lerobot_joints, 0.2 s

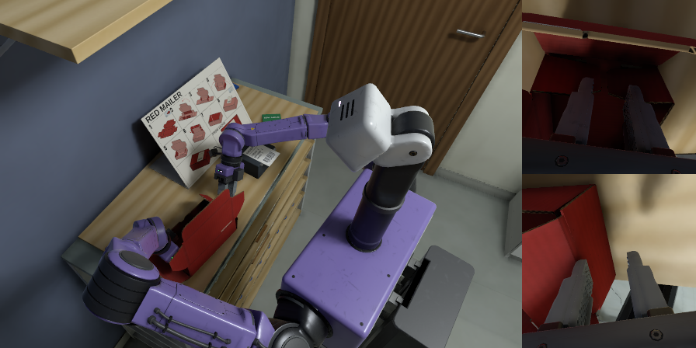R joints 69 41 99 87 79 88 12, 505 -101 943, -20 48 -86, -2 -88 -48, 36. L joints 127 24 25 105 127 33 115, 502 151 939, 9 -23 -97, 99 -2 10, 32. Torso joints 824. Base. Camera 2 406 1927, 37 -52 -77, -80 -60 2
{"right_j1.pos": 69.5, "right_j2.pos": 41.1, "right_j3.pos": 99.0, "right_j4.pos": 86.9, "right_j5.pos": 78.8, "right_j6.pos": 87.8, "right_j7.pos": 12.1, "right_grip.pos": 38, "left_j1.pos": 126.7, "left_j2.pos": 23.5, "left_j3.pos": 24.7, "left_j4.pos": 104.9, "left_j5.pos": 127.1, "left_j6.pos": 33.1, "left_j7.pos": 115.4, "left_grip.pos": 34, "t1.pos": 823.5, "forward.pos": 0.0, "left.pos": 0.0, "turn_left.pos": 0.0}

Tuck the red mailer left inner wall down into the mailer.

{"right_j1.pos": 68.5, "right_j2.pos": 38.8, "right_j3.pos": 100.1, "right_j4.pos": 85.6, "right_j5.pos": 80.2, "right_j6.pos": 85.9, "right_j7.pos": 12.6, "right_grip.pos": 50, "left_j1.pos": 125.3, "left_j2.pos": 23.0, "left_j3.pos": 24.5, "left_j4.pos": 104.1, "left_j5.pos": 127.0, "left_j6.pos": 32.4, "left_j7.pos": 115.6, "left_grip.pos": 34, "t1.pos": 822.9, "forward.pos": 0.0, "left.pos": 0.0, "turn_left.pos": 0.0}
